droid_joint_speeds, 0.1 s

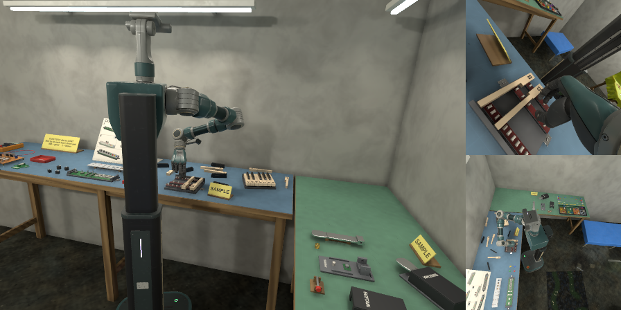R joints 68 46 -105 115 98 -84 -115, 274 -137 69, -2 -1 -100, -100 -3 2, 22, tips 15 28 124, 24 65 126, 6 65 125, -10 40 65, -22 39 59. Torso joints 829. Base. Camera -1089 -217 590, 95 -13 -28, -12 -99 5

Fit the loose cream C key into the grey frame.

[-0.15, 0.18, 0.29, -0.22, 0.28, 0.51, 0.58, 0.77, 0.000, 0.000, 0.000, 0.000, 0.000, 0.000, 0.000, 0.000, 0.000, 0.000, 0.000, 0.000, 0.000, 0.000, 0.000, 0.000, 0.000, 0.000, 0.00]
